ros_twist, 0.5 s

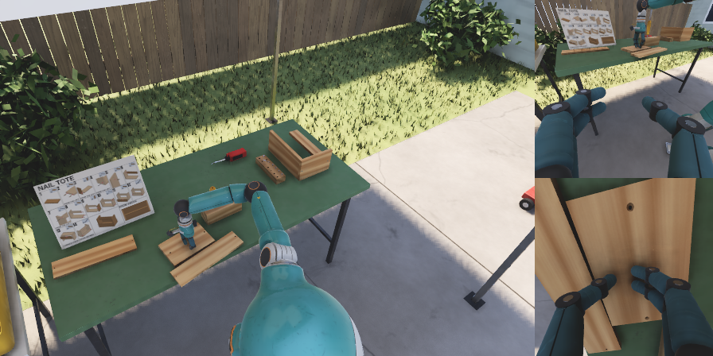R 453 -480 35, -2 0 -100, 62 -79 -1, 20, tips 0 -19 145, 12 18 147, -12 18 147. L 473 210 94, 13 -96 -26, -99 -13 -4, 50, tips 0 34 146, 12 -33 146, -12 -33 146. Base. Camera 94 464 1359, 3 -73 -68, -100 -8 5

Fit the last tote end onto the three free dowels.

right_twist: {linear: {x: 0.022, y: -0.023, z: -0.022}, angular: {x: 0.00, y: 0.00, z: 0.00}}
right_gripper: {position: 0.020}
right_thumb: {thumb_x: 0.000, thumb_y: 0.000, thumb_z: 0.000}
right_index: {index_x: 0.000, index_y: 0.000, index_z: 0.000}
right_middle: {middle_x: 0.000, middle_y: 0.000, middle_z: 0.000}
left_twist: {linear: {x: 0.000, y: 0.000, z: 0.000}, angular: {x: 0.00, y: 0.00, z: 0.00}}
left_gripper: {position: 0.050}
left_thumb: {thumb_x: 0.000, thumb_y: 0.000, thumb_z: 0.000}
left_index: {index_x: 0.000, index_y: 0.000, index_z: 0.000}
left_middle: {middle_x: 0.000, middle_y: 0.000, middle_z: 0.000}
cmd_vel: {linear: {x: 0.000, y: 0.000}, angular: {z: 0.000}}
